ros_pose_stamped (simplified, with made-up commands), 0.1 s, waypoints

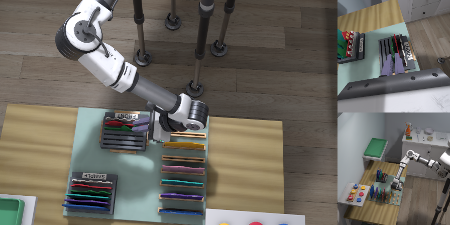R 631 220 91, 37 -66 -66, -87 -49 0, 8. Base. Camera 849 481 1234, -26 -17 -95, -55 84 0
pose: {position: {x: 0.6313, y: 0.2198, z: 0.0911}, orientation: {x: 0.784, y: -0.462, z: 0.357, w: 0.209}}
gripper: {position: 0.0080}
base: {forward: 0.0000, left: 0.0000, turn_left: 0.000}

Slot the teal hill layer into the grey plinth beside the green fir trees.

pose: {position: {x: 0.6278, y: 0.2297, z: 0.1089}, orientation: {x: 0.806, y: -0.425, z: 0.366, w: 0.191}}
gripper: {position: 0.0242}
base: {forward: 0.0003, left: -0.0004, turn_left: 0.000}
